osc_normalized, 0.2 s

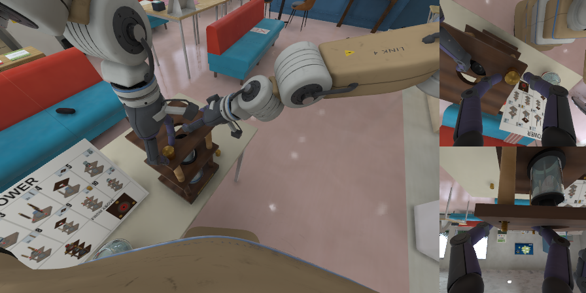R 431 106 308, 39 69 -62, -87 49 0, 62, tips 0 -41 146, 0 38 146. L 288 141 340, -1 0 -100, -100 0 0, 38, tips 0 27 145, 0 -27 146. Base. Head 4 54. Camera 95 6 635, 58 4 -81, 7 -100 0

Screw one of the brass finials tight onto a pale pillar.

[0.000, 0.000, 0.000, 0.000, 0.000, 0.000, 0.24, 0.000, 0.011, -0.002, 0.000, -0.012, -0.002, 0.004, -0.004, 0.000, 0.014, 0.002, 0.545, 0.40, 0.000, 0.000, 0.000, 0.000, 0.000, 0.000, 0.000, 0.000, 0.000, 0.000, 0.000]
